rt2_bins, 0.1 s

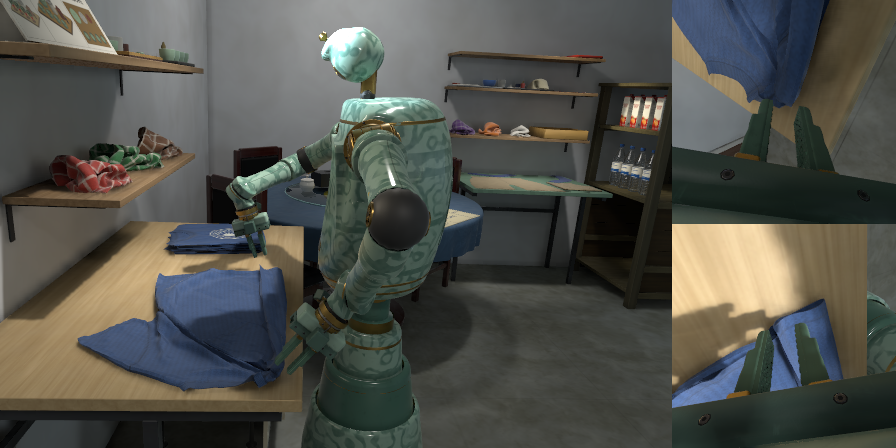R 336 -293 869, -29 1 -96, -96 -1 29, 22. L 214 347 848, 64 1 -77, -77 -1 -64, 22. Base. Camera 174 1282 1397, -5 -96 -26, -100 4 5

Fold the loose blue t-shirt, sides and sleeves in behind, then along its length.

0 131 128 136 128 124 128 197 129 135 131 128 139 127 192 128 128 128
